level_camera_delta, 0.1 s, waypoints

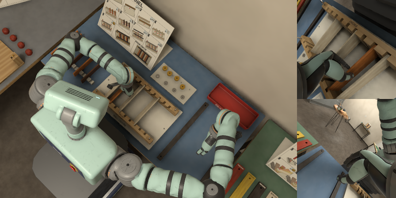R 310 1257 202, 0 100 0, -67 0 -75, 35, tips 13 15 104, 18 63 105, 3 63 106. L -60 1427 527, -39 84 36, -66 -54 53, 6, tips 12 -26 105, 13 -52 106, 6 -37 61. Base. Camera 2305, 5 95 32, 100 -5 0

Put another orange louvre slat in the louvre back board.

R500500500499500500501t501499500m500500500 L508474496488500487499t500500500i499500500m500501501 B501501501
